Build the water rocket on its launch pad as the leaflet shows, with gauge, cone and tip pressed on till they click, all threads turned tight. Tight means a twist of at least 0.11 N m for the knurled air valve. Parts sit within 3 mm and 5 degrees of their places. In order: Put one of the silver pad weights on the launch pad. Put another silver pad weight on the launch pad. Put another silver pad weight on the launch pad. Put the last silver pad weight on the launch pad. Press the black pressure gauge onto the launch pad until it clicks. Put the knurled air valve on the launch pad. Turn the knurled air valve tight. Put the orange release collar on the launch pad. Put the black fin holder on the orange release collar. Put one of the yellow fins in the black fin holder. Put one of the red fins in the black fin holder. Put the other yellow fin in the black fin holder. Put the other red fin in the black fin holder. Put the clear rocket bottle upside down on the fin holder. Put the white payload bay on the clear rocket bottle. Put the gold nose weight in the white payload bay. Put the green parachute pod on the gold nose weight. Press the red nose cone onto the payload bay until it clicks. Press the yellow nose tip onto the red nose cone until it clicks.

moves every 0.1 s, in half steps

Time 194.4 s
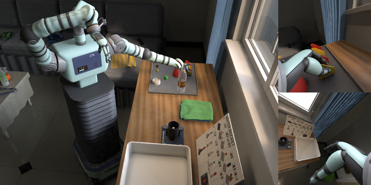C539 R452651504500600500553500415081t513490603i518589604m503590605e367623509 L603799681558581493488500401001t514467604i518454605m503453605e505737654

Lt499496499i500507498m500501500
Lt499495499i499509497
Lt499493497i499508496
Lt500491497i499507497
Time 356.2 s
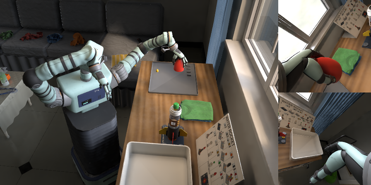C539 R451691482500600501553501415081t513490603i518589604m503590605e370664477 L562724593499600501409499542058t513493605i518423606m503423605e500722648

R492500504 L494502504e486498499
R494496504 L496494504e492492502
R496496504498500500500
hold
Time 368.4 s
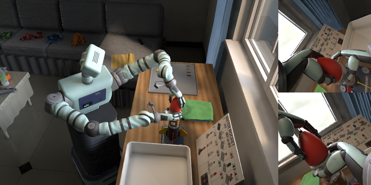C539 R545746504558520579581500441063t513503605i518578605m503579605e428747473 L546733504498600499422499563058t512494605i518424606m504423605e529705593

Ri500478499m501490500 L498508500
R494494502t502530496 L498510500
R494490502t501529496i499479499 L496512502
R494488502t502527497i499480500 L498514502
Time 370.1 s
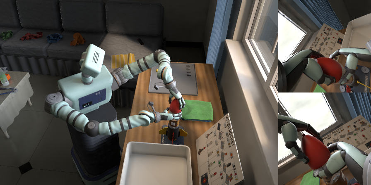C539 R545746504558521579581500441064t511503605i517579605m504580605e429746473 L546735504499600499422499563058t512494604i518424606m503424605e529706593

Lt501485499i499508500m500505500
Ri500478499 L498494500t500499500i500501500m500501500
Rt500531495m499489499 Lt500501500i500499500m500499500
L496492500t500501500i500498500m500498500
Lt500501500i500497500m500497500
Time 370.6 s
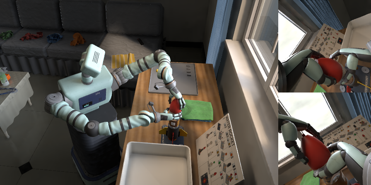C539 R545746504558521579581500441063t511503604i518578605m504579605e428746473 L546735504499600499422499563062t513497604i518423606m503423605e529706593

Rt500530496i500479499m500490499 L498492500t500501500i500497500m500497500
Rt500529497i500480500m500491500 L498486500t500510500i500492500m500492500
Rt500526497i500482500m500492500 L496476502t500513499i500492499m500491500
L496460502t500510499i500493499m500495500
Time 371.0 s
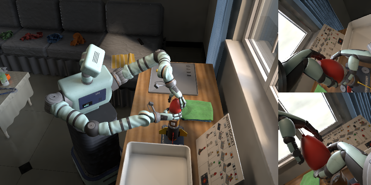C539 R545746504558521579581500441063t510503604i518578605m504579605e428746473 L546732504498600499422499563078t512506604i518415605m503415606e528705593

R494496502 L496442500t500503499
L498438500t500499500i499500500
L498446500i499501500e499492480
L496460500
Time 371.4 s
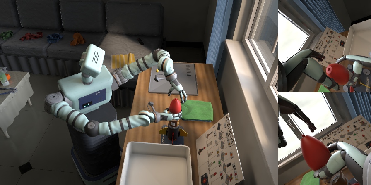C539 R545746504558521579581500441063t509503604i518578605m504579605e428746473 L546722504498600499422499563081t512508604i518413605m503413606e527702590

hold
hold
hold
L523494509t500492501i500506501m500504500
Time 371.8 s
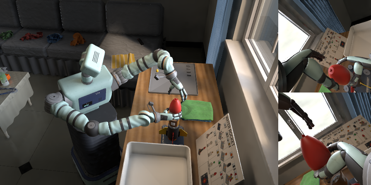C539 R545746504558521579581500441063t509503604i518578605m504579605e428746473 L546719504498600499422499563081t513508604i517414605m503413606e527702589

L549492519500496500500t500487501i500512501m500510500
L567496544500488500500t500486501i500512500m500511500
Rt502525498i499483500 L576500570500478498500t500489500i500510500m500511500
Rt502524498i499484500m499493500 L569502590500472498500t500489500i500509500m500512500
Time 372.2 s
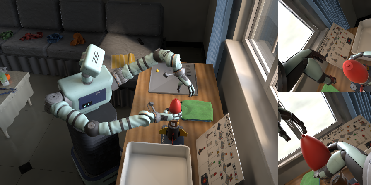C539 R545746504558521579581500441063t509503604i518578605m504579605e428746473 L561719513498600499417499556055t513494605i517427606m503425606e528704594

Rt502525498i499483500m499492500 L554506603500468498500t500490500i500510500m500512500
Rt502526498 L540510608500464498500t500496500i500503500m500505500
L533512612502462500500t500497500i500505500m500505500
Rt501527497i500482500 L525514613502462500500t500498499i500503499m500502499
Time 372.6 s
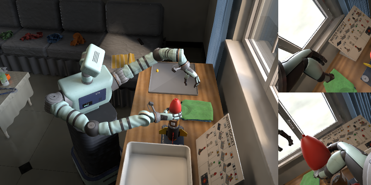C539 R545746504558521579581500441064t510503604i517578605m504579605e428746473 L572721536499600498405500532039t513486605i517435606m503435606e527711608

Rt501528497 L519516615502462500500t501490498i500509498m500504499
Rt501529497i500481500m500491500 L513518617502460500500t500499500i500502500m500501500e483530555
L509518616502460500500i500499500
L505520616502460500500
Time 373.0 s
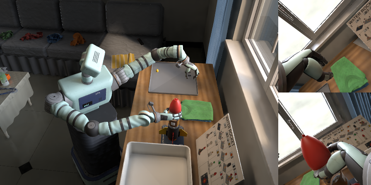C539 R545746504558521579581500441063t510503604i517578605m504579606e428746473 L577726562499600498400500503032t513482604i517439605m503437605e524719622

L503522616502460500500
L499522616502460500500
L495522617502460500500
L493524617502460500500
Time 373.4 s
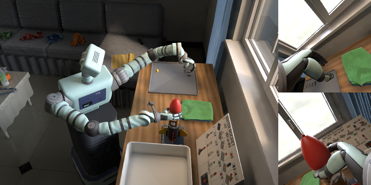C539 R545746504558521579581500441063t509503604i517578605m504579606e428746473 L578732588500600498404499473034t513484605i517438605m503437605e517726634

L491526617502460500500
L489528615502460500500
L487528613504462500500
L483530613502462500500
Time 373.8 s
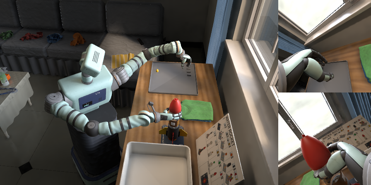C539 R545746504558521579581500441063t509503604i517578605m504579606e428746473 L577739613500600499416500446034t513484605i517438605m503437605e507731644

L481532613502460500500e462526528
L479534611502460500500e463528524
L476536610502462500500e467528520
L474536610502462500500e467528518
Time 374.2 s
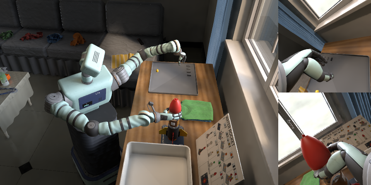C539 R545746504558521579581500441063t509503604i517578605m504579606e428746473 L574747638501600499436500423034t513484605i517438605m503437605e498737650

L470538608502462500500e471532514
L466542606502464500500
L464544602502464500500
L462546600500464500500
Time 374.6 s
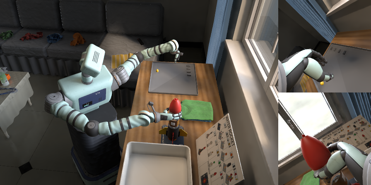C539 R545746504558521579581500441063t509503604i517578605m504579606e428747473 L568757662500600500460500409034t513484605i517438605m503437605e490744654

L458550599500466500500e476534505
L453554593502468500500e476538503
L449558589502468500500e472532504
L443562582502470500500e468536502
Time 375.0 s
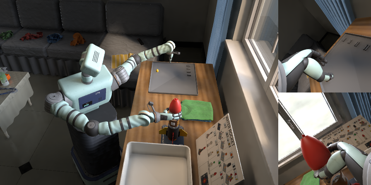C539 R545746504558521579581500441063t509503604i517578605m504579606e428747473 L560768681500600499481499402034t513484605i517438605m503437605e484751655

L438566574502474500500
L434572562502478500500
L429574548502480500500
L430570532500486500500
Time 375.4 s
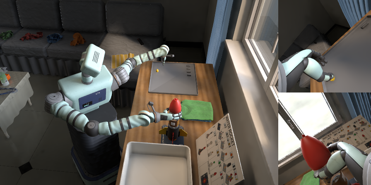C539 R545746504558521579581500441063t509503604i517578605m504579606e428747473 L546784696500600500500500400034t513484605i517438605m503437605e474759656

L439560518500492500500
L456546507
L474532504
L490514501
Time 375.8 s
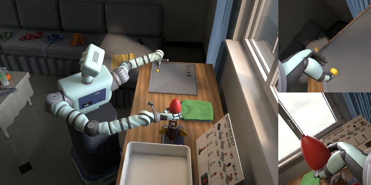C539 R545746504558521579581500441063t509503604i517578605m504579606e428747473 L535798700500600500506500400034t513484605i517438605m503437605e465765655

L496502500
hold
hold
L500508500
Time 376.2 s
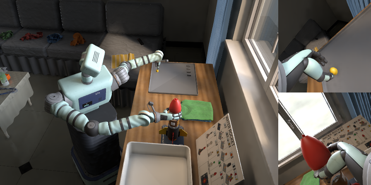C539 R545746504558521579581500441063t509503604i517578605m504579606e428747473 L535799700500600500506500400034t513484605i517438605m503437605e465765654

L502520500
L500526500
L498526500
L498518500
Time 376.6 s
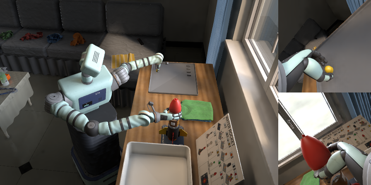C539 R545746504558521579581500441063t509503604i517578605m504579606e428747473 L535805700500600500506500400034t513484605i517438605m503437605e465768653

L498510500
Rt503529496m500491499
L498498500
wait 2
Rt502525498i500482500m499492500 Lt500497500i500501501m500503500
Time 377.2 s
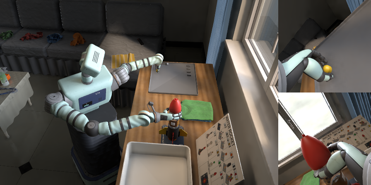C539 R545746504558521579581500441063t510503604i517579605m504580605e428747473 L535806700500600500506500400034t513484605i517438605m503437605e465769653

Rt501523498i500483500 Lt500491500i500507501m500509500
Rt501522499i500485500m499493500 Lt500487500i500511500m500512500
Rt501521499 Lt500493500i500508500m500507500
Ri500486500m500494500 Lt501492498i500506498m500503499
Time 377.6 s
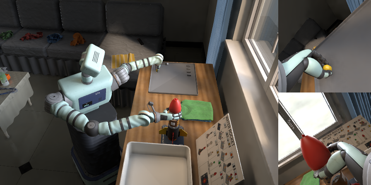C539 R545746504558521579581500441064t510502604i518578605m504579605e428747473 L535806700500600500506500400017t513476605i517446606m503446606e465769653

Rt501525498i500484500m500493500 Lt501485494i500509496m501504497
Rt502528497i500483500m500492499 Lt502477490i500514494m501507496
Rt502529497i499482500 Lt502482493i499511496m500506497
Lt501485495i499510497
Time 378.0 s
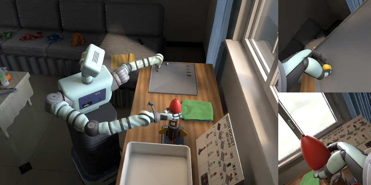C539 R545746504558521579581500441064t510503604i518578605m504579605e428747473 L535806700500600500506500400014t513473604i518447605m503446605e465769653

Rt502528497m499492500
Lm501506498
Rt501527498
hold
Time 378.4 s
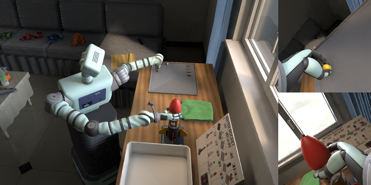C539 R545746504558521579581500441064t510503604i517578605m504579605e428747473 L535806700500600500506500400014t513473604i518447605m503446605e465769653

L500494500
L508474500
Rt502530497i500481500m500491500 L520450499
Rt502534494i500478499m500489499 L543426489500506500500
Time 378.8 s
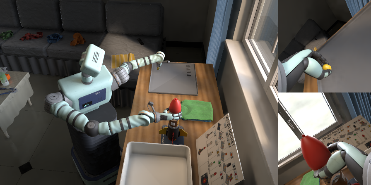C539 R545746504558521579581500441063t509503605i517578605m504579605e428747473 L539799700500600500505500400014t513473604i518447605m503446605e467766654

Rt502535494i500476499 L565412478500512500500
Rt503536494 L570408464500518500500
Rt502534494 L565410450500524500500
Rt502533495i500478499 L560416436500528500500
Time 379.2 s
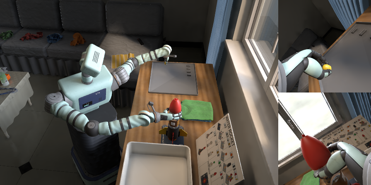C539 R545746504558521579581500441063t510503604i518578605m504579605e428747473 L554780690500600500489500401014t513473604i518447605m503446605e479757655

Rt502531495 L556420425500532498500t501484494i499511496
Rt502530496i500479500m500490500 L549424417500536498500
Rt502529497i499480500 L545430411498540500500t501481493i499512496m501508497
Rt502528497i499481500m499491500 L541434407498542500500t502479492i499514495
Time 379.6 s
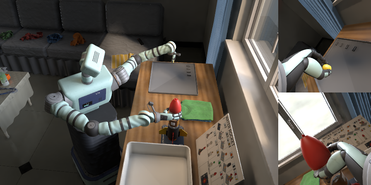C539 R545746504558521579581500441063t510503604i518578605m504579605e428747473 L565764671500600501462501408014t513473604i518447605m504446605e486750654

L536436404500542500500t502478490i499515494m501509496e534472492
L534440398500542500500e539476488
Rt501529497 L530444394498544500500m500509496e539478486
L526446392498546500500
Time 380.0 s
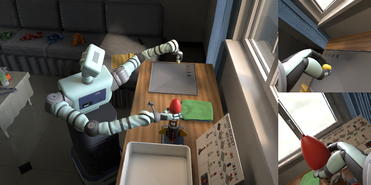C539 R545746504558521579581500441063t510503604i517578605m504579605e428747473 L572752648500600501434501425013t513472603i518448605m503446605e493744652

L524448392498548500500
L520450391498548500500
Rt502531496i500479500m500490500 L517452389498546500500e548480473
Ri500479499 L515454387498548500500
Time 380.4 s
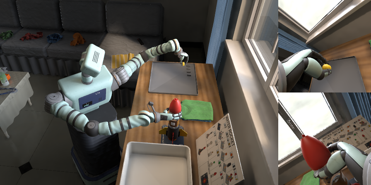C539 R545746504558521579581500441063t509503604i517578605m504579605e428746473 L577741623500600501411500454013t513472603i518447605m503446605e502738648

Rt502532495 L513456387496548498500
L509458387498548498500
L507460385498550500500
L505462383498550500500e551482453
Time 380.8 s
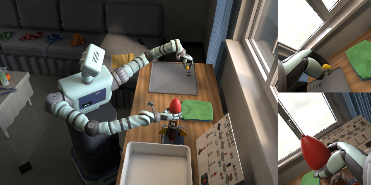C539 R545746504558521579581500441063t510503604i518578605m504579606e428746473 L579733597500600501401500490013t513472603i518447605m503446605e512733640

Rt502530496 L501462384498548500500
L499462382498548500500
Rt501527497i500481500m500491499 L497464384498550500500
L493466382498550498500
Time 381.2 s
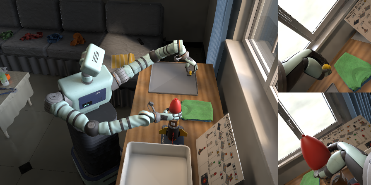C539 R545746504558521579581500441063t510503604i518578605m504579605e428746473 L578726571500600501404499527013t513472603i518447605m503446605e521726628

L489468382496550498500t501479491
Ri499482500 L485468383496548500500
L481468385498548500500
L477472383498548498500
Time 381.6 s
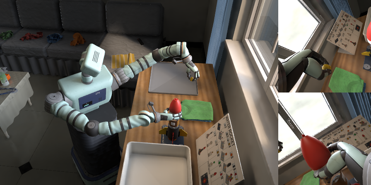C539 R545746504558521579581500441063t510503604i517578605m504579605e428746473 L574720545500600501421499561013t513472603i518448605m503446605e526716615

L471474384496548498500
L463474386496548500500
L455476390498546500500
L444482395498542500500e502468434
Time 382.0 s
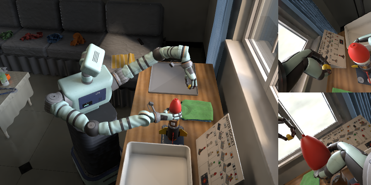C539 R545746504558521579581500441063t510503604i517578605m504579605e428746473 L565715520500600501447499585013t513472603i518448605m503446605e527706601

L432486404496538500500
L426492426496528500500
L425496450498518500500
L440502473498510500500
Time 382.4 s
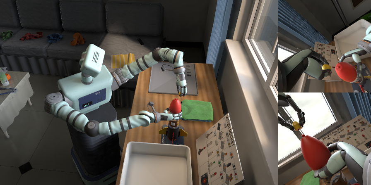C539 R545746504558521579581500441063t510503604i517578605m504579605e428746473 L550714505500600501464500593013t513472603i518448605m503446605e527701592

L461508490498504500500
L482506499
Lt501482493i499513495
Lt500487496i499510497m501507497
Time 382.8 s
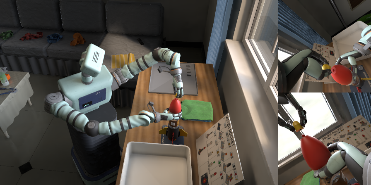C539 R545746504558521579581500441063t510503604i517578605m504579605e428746473 L547716505500600500465500594013t513472603i518448605m503446605e527702593

hold
L496496500
L492496502496500496500t500485495
L488498505492500494500
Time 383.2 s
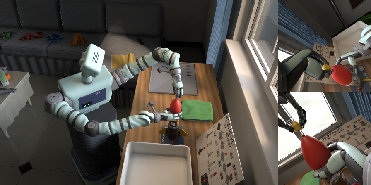C539 R545746504558521579581500441063t510503604i517578605m504579605e428746473 L546716504502600498465503594014t512474604i518448605m503447604e527702594

L490502507492500494500
L492508504
L494506502
hold
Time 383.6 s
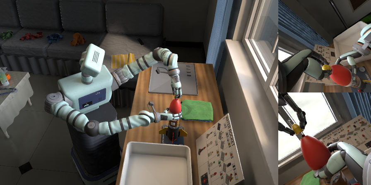C539 R545746504558521579581500441063t510503604i517578605m504579605e428746473 L545718505503600495465506593014t512474604i518448605m503447604e527704597

hold
hold
Lt502484495i499509497m501506498
Rt502526497m499492500 L496500500500500502500
L494502498502500506500
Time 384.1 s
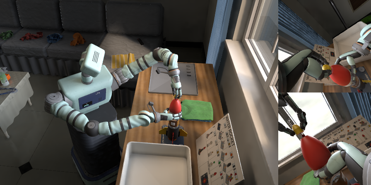C539 R545746504558521579581500441063t510503604i517578605m504579605e428746473 L545718505502600495465505594014t512474604i518448605m504446605e527704597

L496502498
L500502498
Rt501525498i500484500 L500502500
Rt501524498m499493500 L498502500
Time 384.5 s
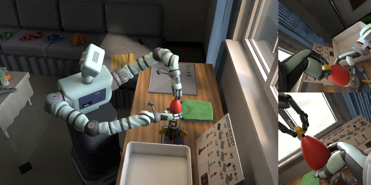C539 R545746504558521579581500441064t510503604i517578605m504579605e428746473 L545719505501600496465504594014t512474604i518448605m504446605e527704596

Rt501523498i500485500 L496502502
L496502502
hold
L498500500t502482494i499511496m500507497
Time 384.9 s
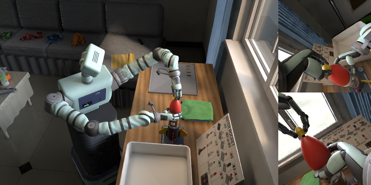C539 R545746504558521579581500441064t509503604i517578605m503579605e428746473 L545720505501600496465504594014t512474604i518448605m504446605e527704596

Rt502522499 Lt503479492i499513495m500508497
Lt503477491i499514494m500509496
Lm501509496
R494494502t502526498i500484500m500492500 L496504502t502480492i500512495m501508497
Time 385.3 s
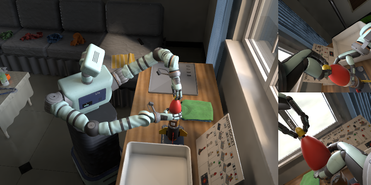C539 R545746504558521579581500441064t509503604i517578605m503579605e428746473 L545720505501600496465504594013t513473604i517448604m503447604e527704596

R494492502t502528497i500482500 L496508502t502485495i500509497m501506498
R494490502t503530497i500481500m500491500 L496512500t502482493i500511496
R494488502e502506502 L498516500t502480492i499513495m501507497
Rt506529497 L498514500t502477491i499514495m501508497
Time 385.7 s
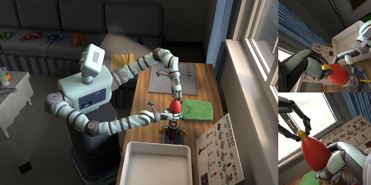C539 R545746504558521579581500441063t506503604i516579605m503580605e429747473 L545722505501600496465504594013t514473604i517448604m503447604e528705597

Rt507530496i501480499m501489499 Lt501478491
Rt507531496i501479499 L498502500
R494494502t508531496 L498498502
R494496502 L496494502
